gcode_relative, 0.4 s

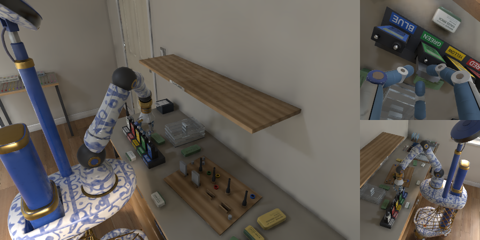R 409 251 168, 0 6 -100, 2 100 6, 25, tips 0 -20 146, 18 10 146, -17 10 146. Base. Camera 14 -806 915, 43 74 -51, 86 -52 -2

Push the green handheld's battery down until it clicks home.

G91 G1 X3.9 Y12.1 Z-0.4 A-2.2 B0.3 C-20.5 S11.3
M100 (thumb) 0.0 5.2 0.0
M100 (index) -5.0 -3.5 0.1
M100 (middle) 4.7 -3.4 0.1
